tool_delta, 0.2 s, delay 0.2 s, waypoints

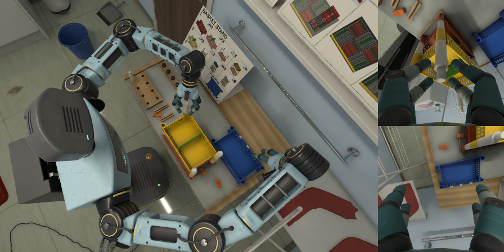R 301 697 67, 0 100 0, -39 0 92, 112, tips 19 -66 131, 19 66 131, -19 66 131, -19 -66 131. L 20 790 329, -7 93 -36, 98 -1 -21, 32, tips 18 24 131, 19 -24 131, -19 -22 130, -19 21 130. Base. Camera 1066, 4 95 31, 100 -4 0

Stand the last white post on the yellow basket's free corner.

R499499500500500500500i500500500m500500500 L485500463500500499501t500499500i500500500m500498501r500501500 B500500500
